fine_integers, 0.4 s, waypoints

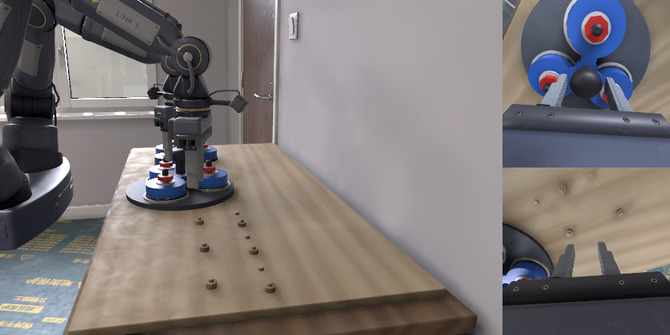R 488 -300 126, 0 0 -100, -28 -96 0, 35. L 465 -43 113, 0 0 -100, 80 60 0, 57. Base. Camera 448 -1061 358, 18 95 -27, 98 -19 0
48837,-29984,12608,-31093,4423,18,3500,46532,-4349,11344,-14101,-28047,38,5746,0,0,0

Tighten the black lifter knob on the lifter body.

48838,-29945,12693,-31141,4440,-234,3500,46566,-4327,11351,-6830,-30636,21,5745,-34,-3,-2
